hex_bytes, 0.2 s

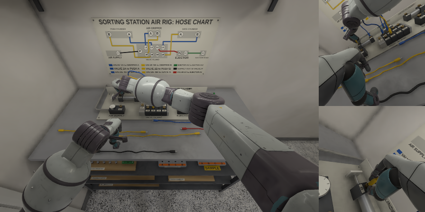R -285 590 734, -5 93 37, -66 -31 68, 15, tips 22 47 151, 29 82 155, 9 83 154. L -209 576 349, 0 100 5, 10 5 -99, 35, tips 23 -20 140, 23 -96 142, 9 -54 93. Base. Head 0 45. Camera 665, 0 71 71, 100 0 0

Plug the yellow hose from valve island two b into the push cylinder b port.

80C83079D86E74A79FE9D80C8007FD80D7EA7FD8007DC800800800800800800800B4C800800800800800800800800800800800800800800
